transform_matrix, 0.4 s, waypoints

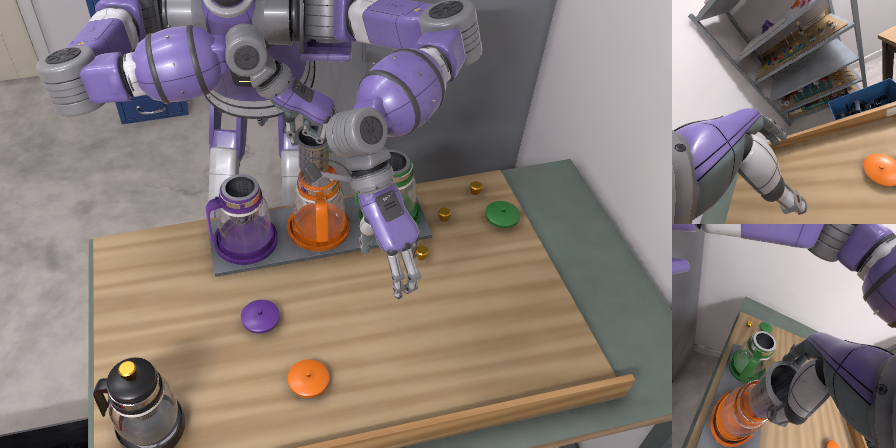R 340 174 263, 0 0 -100, 10 100 0, 52, tips 15 13 124, 24 81 125, 6 80 125, -10 42 57. L 621 302 250, 0 0 -100, -82 -58 0, 86, tips 15 4 124, 24 -97 125, 6 -97 125, -10 -40 66. Base. Camera 1325 257 1125, -67 -3 -74, -4 100 0
right matrix: -0.995 0.096 0.004 0.340 0.096 0.995 -0.001 0.174 -0.004 0.000 -1.000 0.263; gripper: 0.052; thumb: 0.015 0.013 0.124; index: 0.024 0.081 0.125; middle: 0.006 0.080 0.125; ring: -0.010 0.042 0.057
left matrix: 0.579 -0.816 0.001 0.621 -0.816 -0.579 0.004 0.302 -0.002 -0.003 -1.000 0.250; gripper: 0.086; thumb: 0.015 0.004 0.124; index: 0.024 -0.097 0.125; middle: 0.006 -0.097 0.125; ring: -0.010 -0.040 0.066
base: 0.000 0.000 0.000

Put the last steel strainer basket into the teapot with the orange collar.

right matrix: -0.995 0.097 0.005 0.340 0.097 0.995 0.006 0.180 -0.005 0.007 -1.000 0.253; gripper: 0.038; thumb: 0.015 0.019 0.124; index: 0.024 0.076 0.125; middle: 0.006 0.077 0.126; ring: -0.010 0.041 0.058
left matrix: 0.571 -0.821 0.001 0.621 -0.821 -0.571 0.017 0.301 -0.013 -0.011 -1.000 0.251; thumb: 0.015 0.003 0.124; ring: -0.010 -0.040 0.065
base: 0.000 0.000 -0.001
